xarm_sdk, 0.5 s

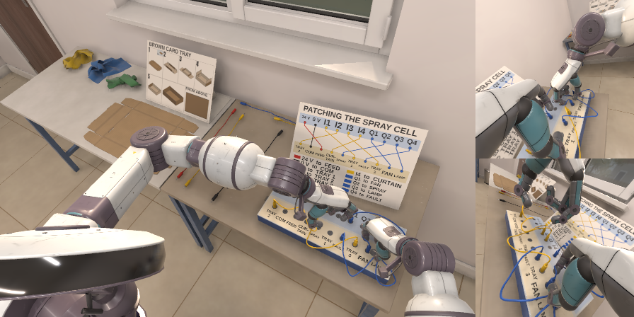R 655 -312 78, 2 10 -99, 71 70 9, 12, tips 23 37 145, 24 84 150, 9 54 87. L 622 -188 179, -9 -10 -99, -71 71 0, 33, tips 23 -21 140, 23 -96 143, 9 -55 92. Base. Camera 165 -299 1084, 46 43 -78, 54 -83 -14
right.set_servo_cartesian([655.1, -312.2, 78.1, 175.1, -3.4, 134.9])
right.set_gripper_position(82)
right.move_thumb(23.3, 37.1, 144.9)
right.move_index(23.8, 84.2, 150.3)
right.move_middle(9.0, 53.9, 87.3)
left.set_servo_cartesian([622.1, -187.5, 178.6, -179.8, -7.7, -134.9])
left.set_gripper_position(239)
left.move_thumb(23.1, -21.4, 140.0)
left.move_index(23.2, -95.7, 142.5)
left.move_middle(8.9, -54.8, 92.4)
base.move(0.0, 0.0, 0.0)

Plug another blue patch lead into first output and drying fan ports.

right.set_servo_cartesian([659.7, -316.0, 89.7, 175.1, -3.6, 134.9])
right.set_gripper_position(483)
right.move_thumb(21.7, -2.5, 152.6)
right.move_index(20.1, 118.0, 153.8)
right.move_middle(8.0, 54.3, 92.7)
left.set_servo_cartesian([644.1, -144.0, 239.5, -180.0, -6.7, -135.5])
left.set_gripper_position(102)
left.move_thumb(23.8, -34.3, 133.2)
left.move_index(26.1, -81.9, 135.2)
left.move_middle(8.9, -54.8, 92.2)
base.move(-0.2, 0.1, 0.0)
